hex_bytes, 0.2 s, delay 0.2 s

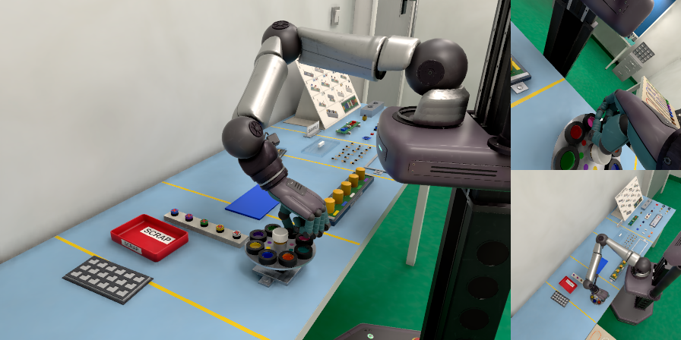R 97 450 681, 3 100 -1, 95 -3 -30, 0, tips 19 39 101, 20 52 101, 6 44 71, -10 40 63, -22 39 57. Base. Camera 517, 0 41 91, 100 0 0

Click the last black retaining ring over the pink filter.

7FF800850800800800EE58008008008008008008007F3805800800800800800800800800800
